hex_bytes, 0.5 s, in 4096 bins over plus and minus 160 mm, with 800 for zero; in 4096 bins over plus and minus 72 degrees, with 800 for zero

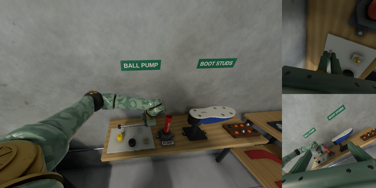R 432 190 -87, -16 5 99, 92 37 13, 102. L 33 487 435, -18 94 30, 10 32 -94, 11. Head 35 31. Camera 562, 0 51 86, 100 0 0

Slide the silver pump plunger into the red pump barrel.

679A66AA38318488403049FE74014F76BAC37CDFFD800800
